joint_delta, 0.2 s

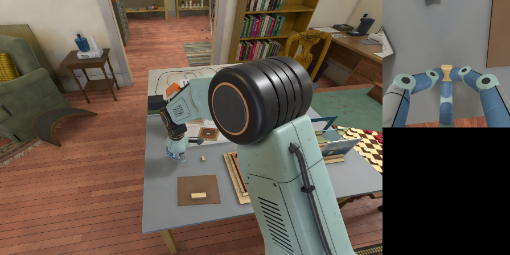R joints -21 30 98 -6 43 -113, 467 181 46, 1 -1 -100, -74 67 -2, 6, tips 0 -11 147, 10 7 146, -9 5 145. Torso joints 260. Base. Camera 53 197 659, 69 -11 -72, -17 -99 0

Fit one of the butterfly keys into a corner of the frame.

R533448589498466526494t500509496i490491494m507497497 B500500500
